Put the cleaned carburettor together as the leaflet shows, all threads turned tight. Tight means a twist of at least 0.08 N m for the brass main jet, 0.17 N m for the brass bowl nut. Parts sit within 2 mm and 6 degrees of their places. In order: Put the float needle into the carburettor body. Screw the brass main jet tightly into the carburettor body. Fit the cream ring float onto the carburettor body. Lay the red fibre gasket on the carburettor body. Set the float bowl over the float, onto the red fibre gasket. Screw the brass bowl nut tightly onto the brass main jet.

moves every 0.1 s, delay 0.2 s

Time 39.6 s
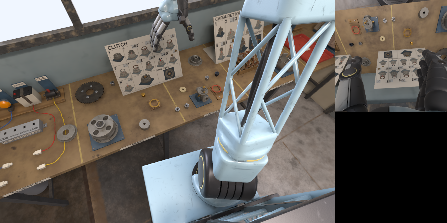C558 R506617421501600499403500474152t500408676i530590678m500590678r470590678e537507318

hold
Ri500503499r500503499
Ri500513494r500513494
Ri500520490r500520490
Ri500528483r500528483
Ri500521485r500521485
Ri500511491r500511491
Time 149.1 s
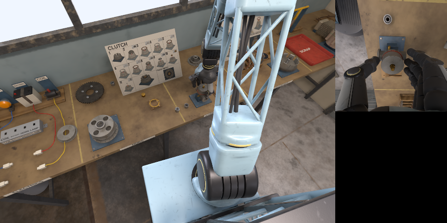C558 R551683403506600503463500593084t500448682i530566683m500555683r470565683e536517339

Rt500488496i500510492r500510491
Rt500494498r500505496
R500499500t500498499m500499500
R500492500498500503500t500504499m500495500
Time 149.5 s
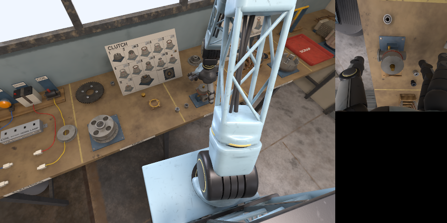C558 R551683403506600503463500593152t500411677i530622659m500589678r470622659e536516339

R499484500497499506500t500507499m500491500
R489480501498494505500t500509499m500490500
R475482502499489502500t500510499m500490499
R462488503500484500500t500509500m500490500
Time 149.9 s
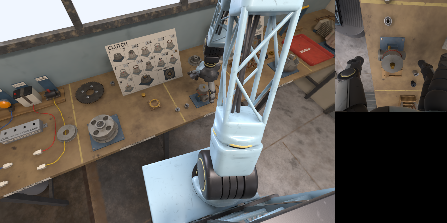C558 R550678403501600500461500592145t500414676i530624657m500582678r470625657e539514336

R457494504500481500500t500508500m500490500
R456497504500478500500t500507500m500490500
R456499504500476500500t500506500m500489500
R456500503500475500500t500507500m500489500
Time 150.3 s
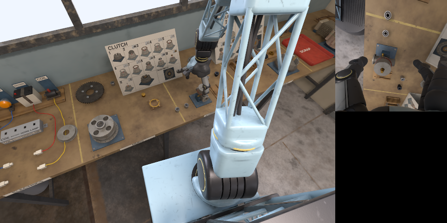C558 R534674405500600500439500579121t500425676i530624657m500570678r470625657e534513334

R456500503500475501500t500507499m500489500
R456500504500474501500t500508499m500488500
R456500504500473500500t500508500m500488500
R456500503500473500500t500509500m500488500
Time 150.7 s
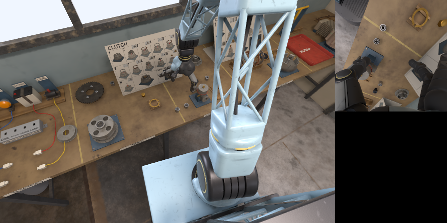C558 R515674406500600500414500551100t500433676i530624657m500556678r470625657e530515336

R457500503500473501500t500509500m500489500
R457500503500474501500t500510500m500489500
R457500504500475501500t500509500m500488500
R456502503500475500500t500509500m500488500
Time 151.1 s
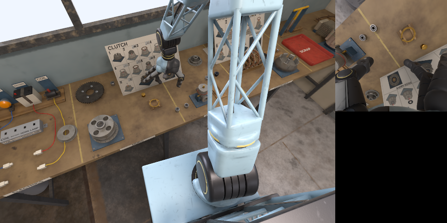C558 R499674408500600500401500517080t500441676i530624657m500544678r470625657e527517339

R457506504500476500500t500510500m500495500
R458512503500477501500t500511500m500495500e483514516
R461518503501479501500t500512500e482516518
R466524502501482501500t500512500
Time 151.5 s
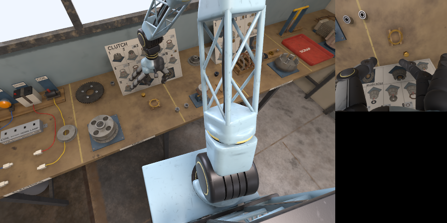C558 R480675410501600499402501479057t500451676i530624657m500531678r470625657e522521345

R473529502500486500500t500512500
R484531502500492500500t500506498i500499501m500489497r500498501
R491528501t500501500i500500499m500499500r500499500
R496522500t500502500m500502500r500501499
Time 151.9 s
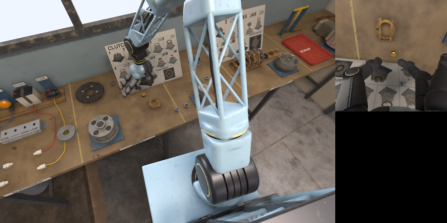C558 R464687412501600499412500452039t500466676i530624657m500528678r470625657e513531356

R498517500t500503500i500501499m500505501r500502499
R500510500t500503500
hold
hold
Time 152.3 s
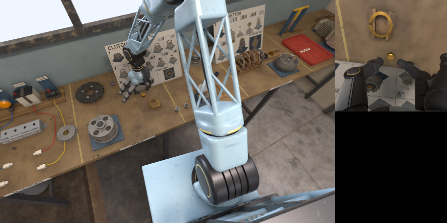C558 R462695412500600499413500451036t500468676i530624657m500527678r470625656e510535359

hold
R500509501500508500500
R500518503500514500500
R500520502500511500500
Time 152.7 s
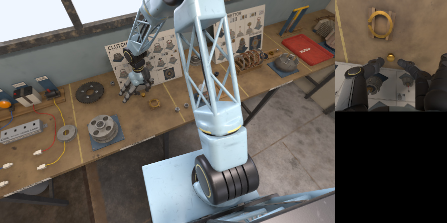C558 R463696412500600500413500451035t500470676i530625657m500528678r470625657e510535360

R500515501500505500500
R501507500
hold
hold
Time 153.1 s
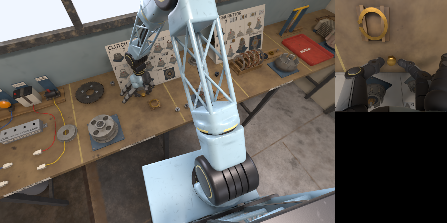C558 R463703413500600500406500465035t500470676i530625657m500528678r470625657e506540363

Rt500501500m500499500
Rt500504500m500496500
hold
Rt500504500m500496500
Rt500504500m500496500
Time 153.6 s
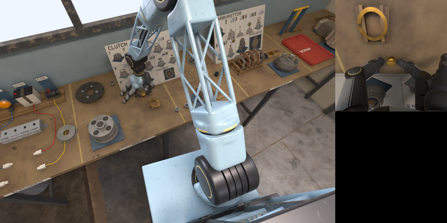C558 R463704413500600500406500465033t500471676i530625657m500527678r470625657e506540363

Rt500504500m500496500
Rt500504500m500496500
Rt500504500m500496500
Rt500501500i500499501m500497499
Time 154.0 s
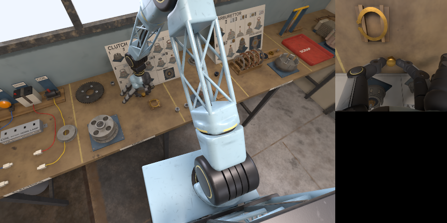C558 R463704413500600500406500465023t500475676i530625657m500522678r470625657e506540363

R500501500t500504498i500494505m500493497r500497503
Rt500505498i500493506m500490496r500492507
Ri500492506r500492507
Rt500507498i500492506r500491507
Ri500492506r500491507
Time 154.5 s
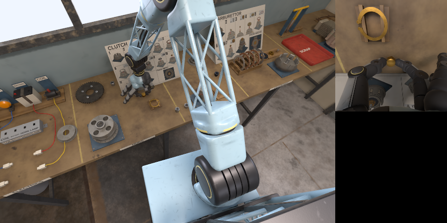C558 R463704413500600500406500465020t500476675i530618662m500520677r470619662e506540363

Rt500506498i500492505r500493505
R500499500i500492505r500494504
R500491500i500492505
R500481500i500492505r500496502
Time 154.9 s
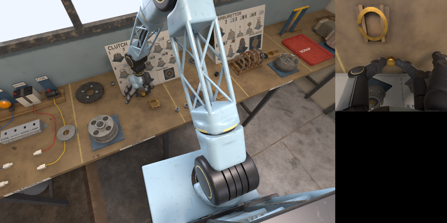C558 R463704413500600500406500465020t500477675i530608669m500520677r470609669e506540363

R502469499501499501500i500492505r500496502
R505460499501498501500i500493503r500495503
R511454499500495500500r500495503
R517454499499492500500
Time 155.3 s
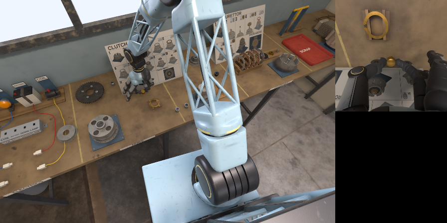C558 R463694413500600501407500464020t500477675i530600674m500520677r470605672e509535359

R526459499499490500500i500498501
R535465498500489500500
R542475496500488499500
R546484496500488499500
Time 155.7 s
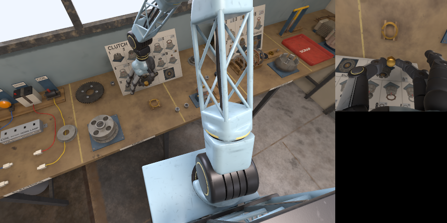C558 R472675412499600501412500452020t500477675i530596676m500520677r470601674e520524349

R549492497499487500500
R550497497499487500500
R551499497500487499500
R550500496500487499500
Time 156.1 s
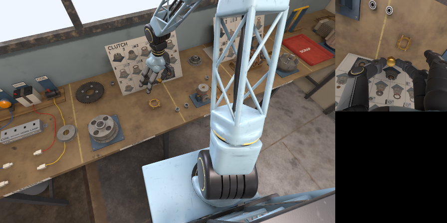C558 R495669410499600500424500435020t500477675i530595676m500520677r470601674e536517340

R550500496500487500500
R550500496500487500500e521495489
R550500496500487499500
R550500496500488499500
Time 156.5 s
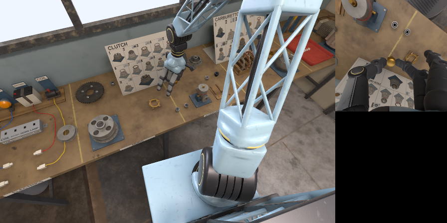C558 R514669408499600500437500422020t500477675i530595676m500520677r470601674e544515336

R550500496500490499500
R548500496500491500500
R542501496500492500500
R536501497500494499500
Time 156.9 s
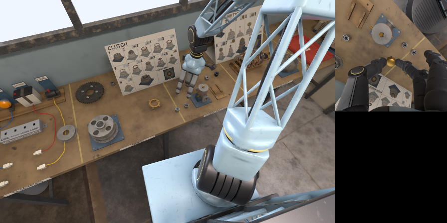C558 R538669405499600500453500412020t500477675i530595676m500520677r470601674e556513331

R528502498500497499500
R520502499
R511501499
hold
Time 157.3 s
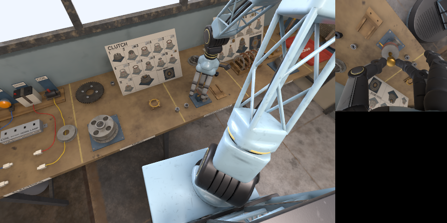C558 R549670404499600500458500409020t500477675i530595676m500520677r470601674e561513329

R499500500
hold
hold
hold
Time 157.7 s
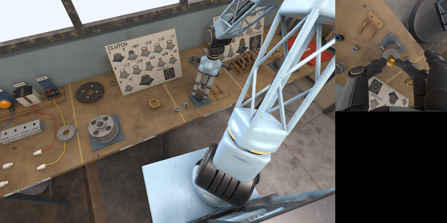C558 R551670404500600500458500409020t500477675i530595676m500520677r470601674e562514329

R500500500
R500503500
R500505500
R500505500
R500504500
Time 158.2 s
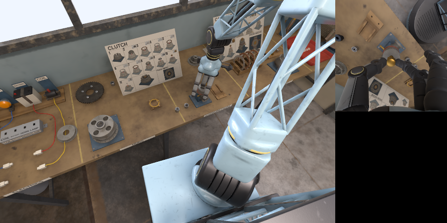C558 R551672404500600500458500409020t500477675i530595676m500520677r470601674e562514330

R500504500
R500505500
R500505500
R500504500
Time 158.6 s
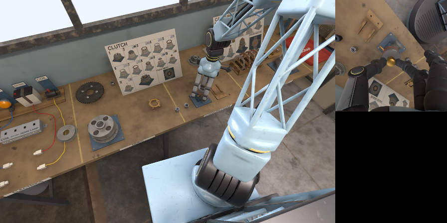C558 R551674404500600500458500409020t500477675i530595676m500520677r470601674e563515331

hold
R500499500
hold
hold
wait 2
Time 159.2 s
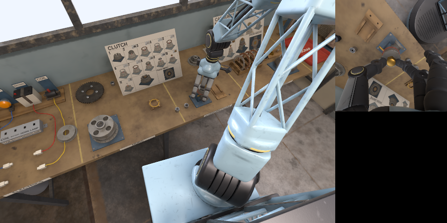C558 R551674404500600500458500409020t500477675i530595676m500520677r470601674e563515332

hold
R500499500500515500500t500507498m500489497
R500500500500531500500t500510497i500501500m500484495
R500500501499541500500
R500499501499547500500t500511496i500499500m500484494
R500500501500549500500
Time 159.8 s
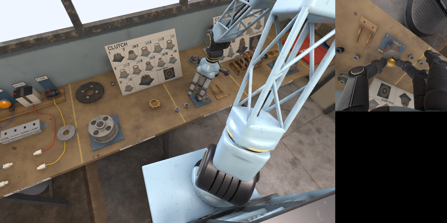C558 R551674404500600500433500426019t500477675i530596676m500519678r470601674e560515332

R500500500500548500500m500483494
R501499500500547500500
R501500500500547500500
R500500500500548500500
